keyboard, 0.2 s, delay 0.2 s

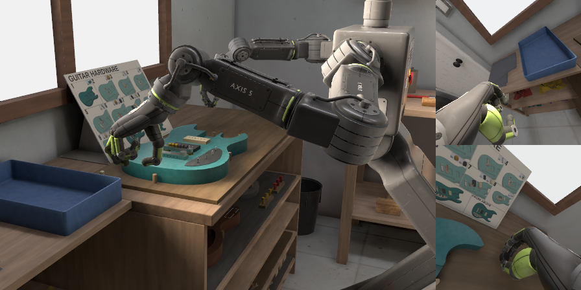R -20 364 1729, -2 100 0, -81 -2 59, 12, tips 15 33 124, 24 60 125, 6 59 125, -10 42 56, -22 41 51. L -150 310 861, 0 100 0, 100 0 -2, 11, tips 17 -28 106, 17 -65 108, 7 -44 74, -10 -40 66, -21 -39 59. Base. Camera 496, 0 29 96, 100 -1 0

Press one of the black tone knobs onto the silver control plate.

R> s56 q4 x12
